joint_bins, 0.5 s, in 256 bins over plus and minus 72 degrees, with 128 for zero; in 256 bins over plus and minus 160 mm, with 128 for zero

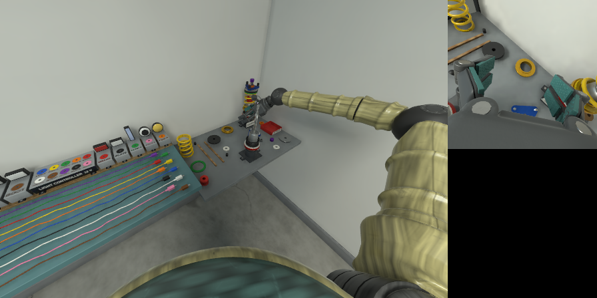R joints 106 56 66 88 132 38 -44, 910 -293 882, 44 62 -65, 82 -57 0, 102. Torso joints 489. Base. Camera 133 -17 1344, 73 -14 -67, -19 -98 0

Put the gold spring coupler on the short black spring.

114 110 133 109 132 123 123 233 128 128 128 128
